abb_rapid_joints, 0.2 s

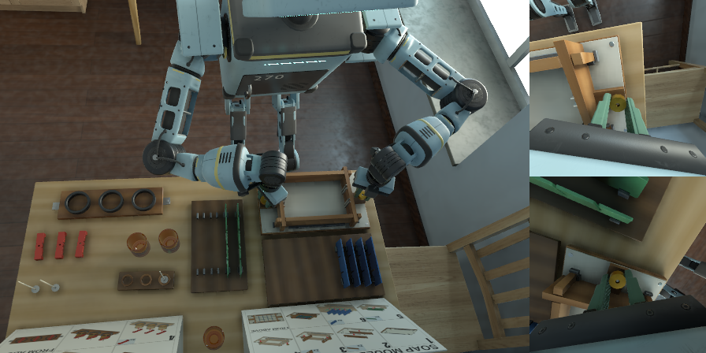R joints 77 26 -64 113 -120 108 135, 420 -97 846, 0 1 -100, -88 -47 0, 26. L joints 104 48 -94 113 -102 81 -141, 448 216 848, 1 0 -100, 45 89 0, 26. Torso joints 422. Base. Camera 861 -299 1914, -43 18 -88, 18 98 11
T_ROB_R: MoveAbsJ [76.7,26.4,-63.5,112.5,-119.6,107.7,135.3], vmax, fine, tool0;
T_ROB_R: g_MoveTo 26.1;
T_ROB_L: MoveAbsJ [104.2,48.4,-94.4,113.4,-102.0,81.3,-140.6], vmax, fine, tool0;
T_ROB_L: g_MoveTo 26.0;
Set_torso [422.3];
Set_base [0.0,0.0,0.0];

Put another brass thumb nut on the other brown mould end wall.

T_ROB_R: MoveAbsJ [74.1,25.3,-60.3,112.1,-122.2,110.2,153.9], vmax, fine, tool0;
T_ROB_R: g_MoveTo 0.2;
T_ROB_L: MoveAbsJ [105.1,48.2,-95.7,113.4,-101.5,80.8,-160.3], vmax, fine, tool0;
T_ROB_L: g_MoveTo 0.0;
Set_base [0.0,-0.2,0.0];
